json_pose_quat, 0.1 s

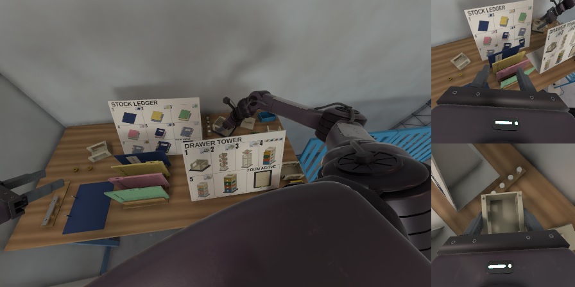R 605 -341 101, 46 27 -85, 50 -86 0, 78. L 462 278 367, 51 -60 -61, -77 -64 0, 58. Base. Camera 118 -34 769, 49 -26 -83, -47 -88 0
{"right": {"position": [0.605, -0.341, 0.101], "rotation": [0.073, -0.928, -0.250, -0.265], "gripper": 0.078}, "left": {"position": [0.462, 0.278, 0.367], "rotation": [0.185, 0.814, -0.380, 0.398], "gripper": 0.058}, "base": [0.000, 0.000, 0.000]}

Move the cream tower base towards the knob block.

{"right": {"position": [0.589, -0.323, 0.095], "rotation": [0.108, -0.886, -0.373, -0.252], "gripper": 0.068}}
